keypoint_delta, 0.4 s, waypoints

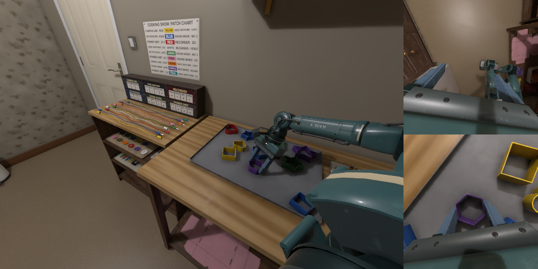R 229 445 451, -35 93 -13, -33 0 94, 57. L -529 178 -62, 0 100 0, 85 0 53, 110. Base. Head -32 33. Camera 474, 0 55 84, 100 0 0

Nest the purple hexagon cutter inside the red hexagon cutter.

R502484500495499509502499489 B500500500
